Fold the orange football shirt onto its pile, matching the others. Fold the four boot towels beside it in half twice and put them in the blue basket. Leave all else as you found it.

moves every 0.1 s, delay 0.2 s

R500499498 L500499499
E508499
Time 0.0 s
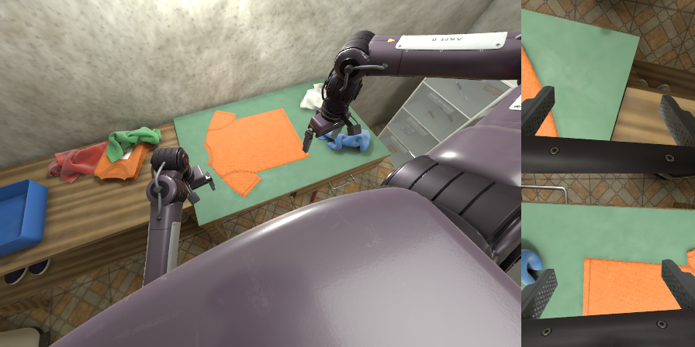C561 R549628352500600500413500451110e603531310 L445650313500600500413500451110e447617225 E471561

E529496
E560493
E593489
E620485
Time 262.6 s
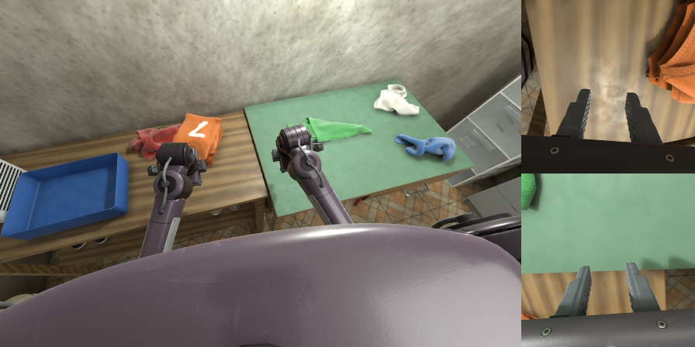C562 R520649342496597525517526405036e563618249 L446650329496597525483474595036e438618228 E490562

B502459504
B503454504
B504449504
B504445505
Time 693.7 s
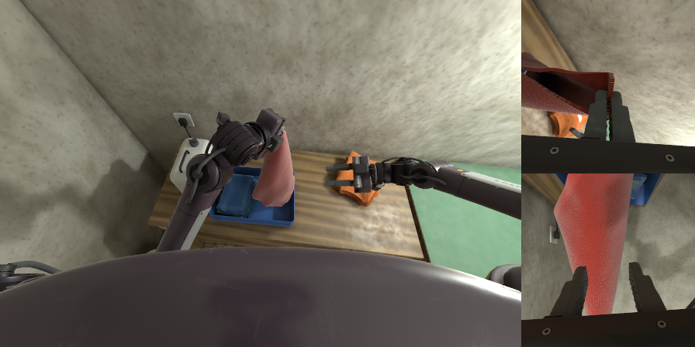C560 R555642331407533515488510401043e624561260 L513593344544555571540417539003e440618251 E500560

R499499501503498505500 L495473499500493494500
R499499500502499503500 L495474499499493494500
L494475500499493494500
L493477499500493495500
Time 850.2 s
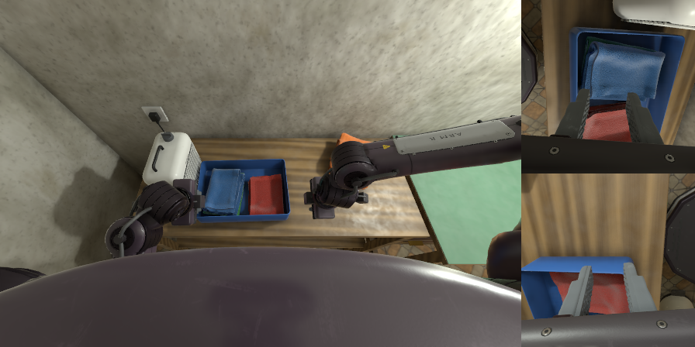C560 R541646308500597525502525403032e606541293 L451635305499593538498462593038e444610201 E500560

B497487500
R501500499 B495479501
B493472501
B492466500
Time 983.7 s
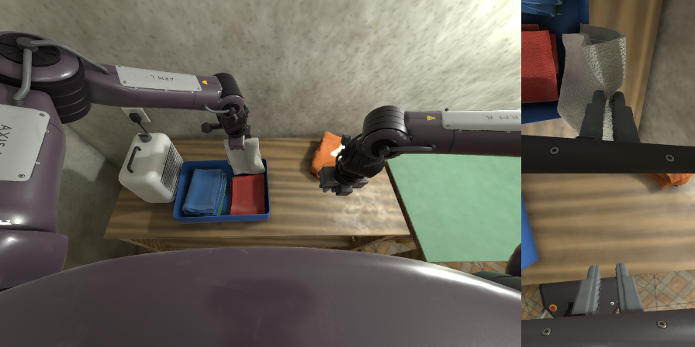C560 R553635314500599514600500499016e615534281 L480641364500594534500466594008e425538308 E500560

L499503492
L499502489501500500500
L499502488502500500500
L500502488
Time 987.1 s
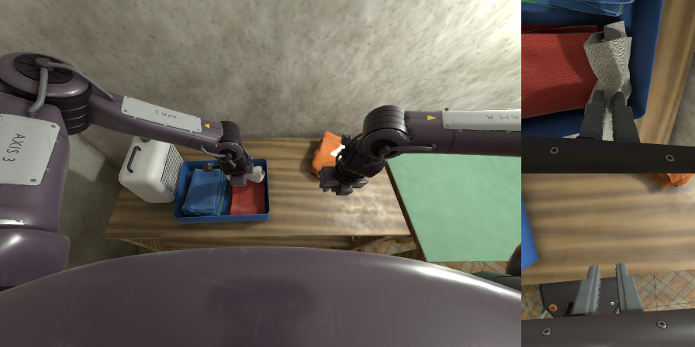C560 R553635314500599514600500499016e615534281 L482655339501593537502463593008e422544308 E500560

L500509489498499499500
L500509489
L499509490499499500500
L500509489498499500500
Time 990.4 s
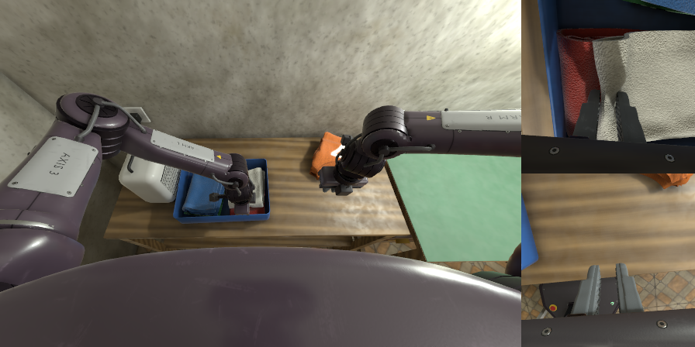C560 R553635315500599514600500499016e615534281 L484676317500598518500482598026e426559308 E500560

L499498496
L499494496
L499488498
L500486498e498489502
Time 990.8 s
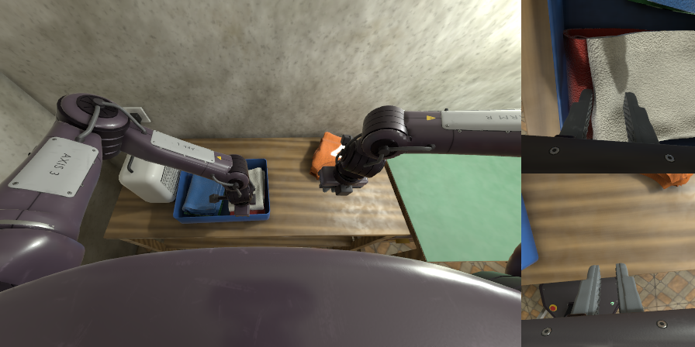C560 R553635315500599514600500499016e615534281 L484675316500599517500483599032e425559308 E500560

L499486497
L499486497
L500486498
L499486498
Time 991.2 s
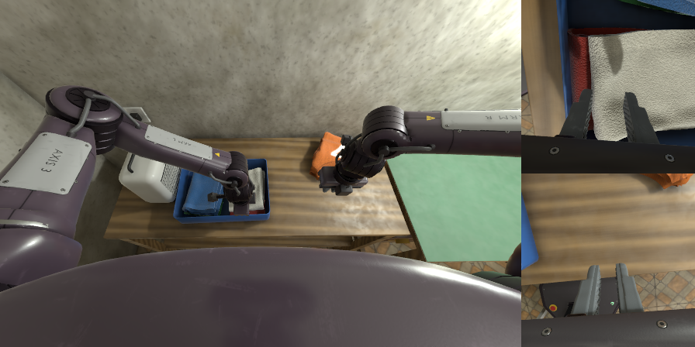C560 R553635315500599514600500499016e615534281 L484670315500599517500483599032e424555308 E500560

L499486498
R500499498 L499488497
R501499496 L498489497501500500500
R502499495501500500500 L498488496
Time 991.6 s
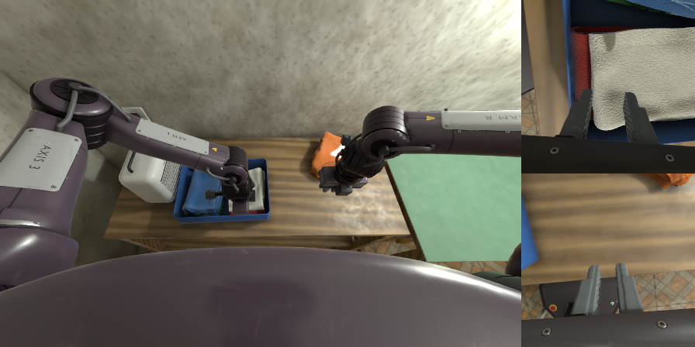C560 R553635315500599514600500499016e615534281 L484664315500599517499483599032e423552308 E500560

R502499495 L497487496
R502499495501500500500 L496486496501500500500
R503499494501499500500e505506494 L496486496e497489501
R503499494e506507493 L495485495
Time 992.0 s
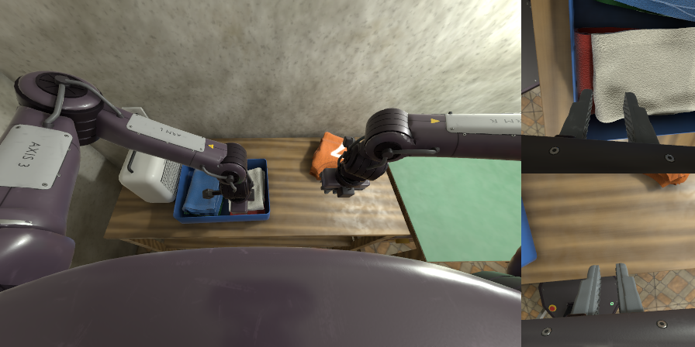C560 R554635313500599515600500500016e616534279 L483659314500598518499482598032e420548308 E500560

R503499494501500500540e505507493 L494485495501500500540
R504499494502500500540e505505492 L494485495501500500540
R504499493502500499540e504504494 L492485494501500501540
R503498494501500499540 L492484495501500501540
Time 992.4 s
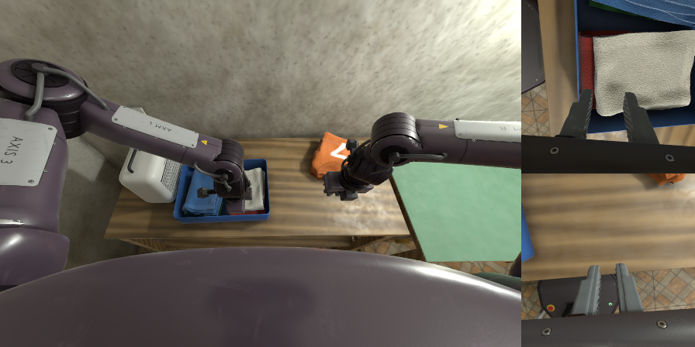C560 R555634311499599516600501500016e619537275 L481652312500598519499481598032e418543307 E500560

R503499493501500500540 L491486495501500500540
R504499493501499500540 L490487495501500500540
R504499493501499500540 L490487495502500500538
R504499492501500500533 L489487494
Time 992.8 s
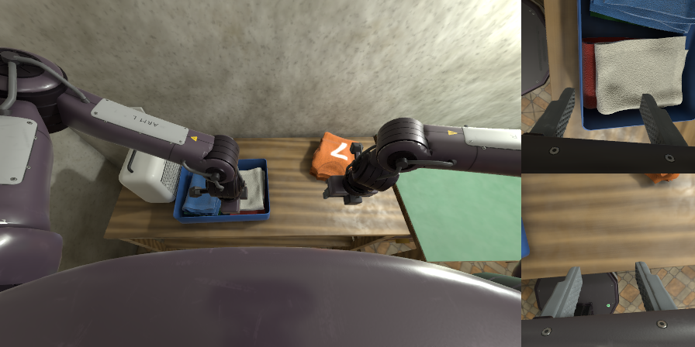C560 R558635308500598518600500501077e622538271 L477645310500598521500479598072e414539306 E500560

R504499492502500500500 L487487494501500500500
R504498493 L486488494501500500500
R503499493501500500500 L485489494502500500500
R504499494501500500500e505507489 L484490494
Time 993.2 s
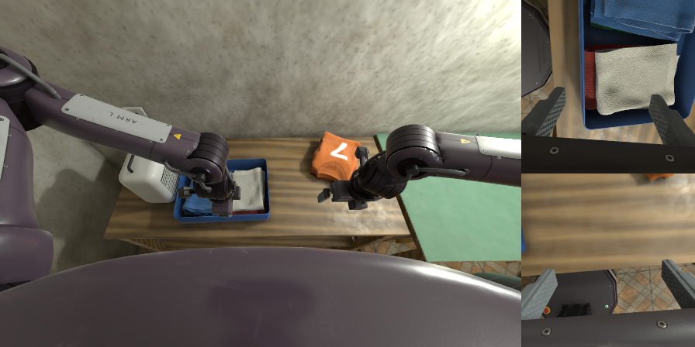C560 R560634305500598520600500501110e624539266 L472640308500597523500477597102e408536303 E500560

R504499493501499500500e506508489 L484491495501500500500
R503499493 L484491495501500500500
R503499494501500500500 L484492494501500500500
R504499495502500500500 L484493495
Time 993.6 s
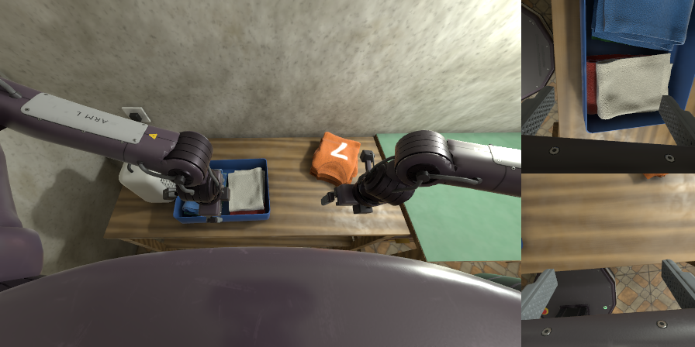C560 R562634303499598522600500502110e626542261 L465635306500597525500475597110e401533298 E500560

R503499495 L485494495501500500500
R502499494 L486494496
R503499495501500499500 L486495497501500500500e487496487
R503499496 L487496496
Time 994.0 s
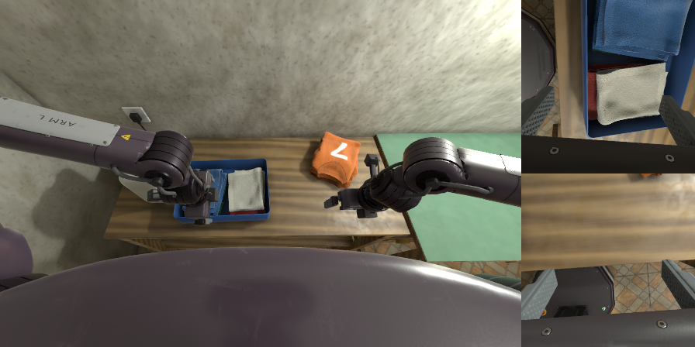C560 R563634301499597523600500502110e628543256 L459633304500596526500474596110e393532291 E500560

R502499496 L490497496501500500500
L494498497
hold
hold
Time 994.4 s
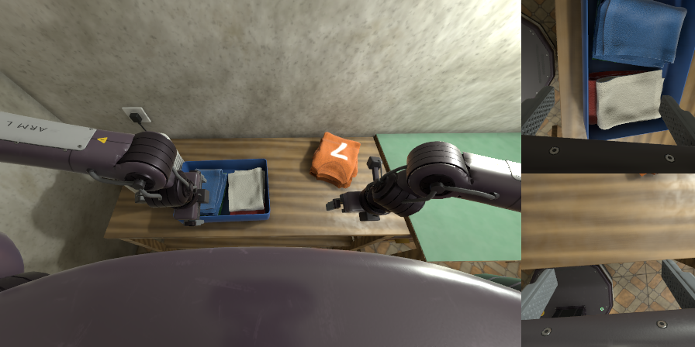C560 R565634300500597524600499502110e629543254 L455632303500596527500473596110e388532287 E500560

hold
hold
hold
L500500499
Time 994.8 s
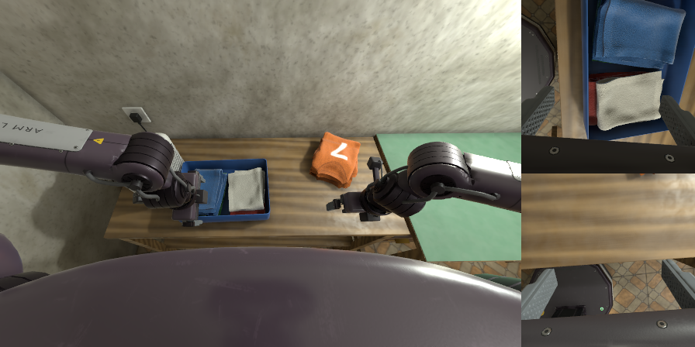C560 R564634300500597524600500502110e629543254 L454632303500596527500473596110e388532287 E500560

hold
L500500499
hold
hold
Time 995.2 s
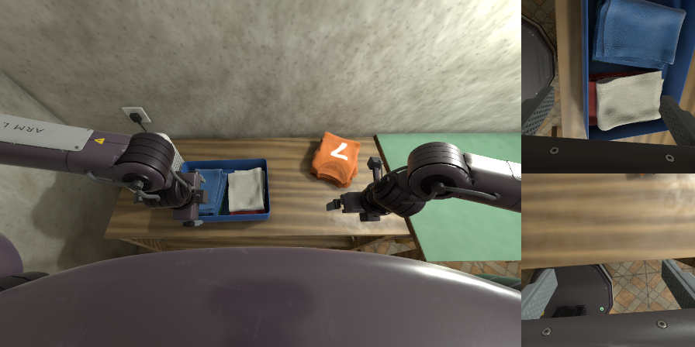C560 R564634300500597524600500502110e629543254 L455632303500596527500473596110e389532287 E500560

hold
hold
hold
hold
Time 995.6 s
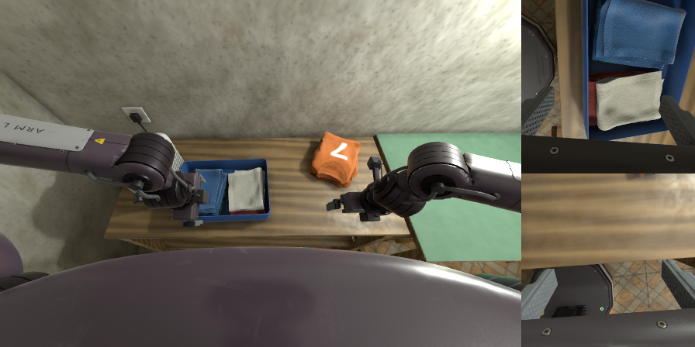C560 R564634300500597524600500502110e629543254 L455632303500596527500473596110e389532287 E500560

done
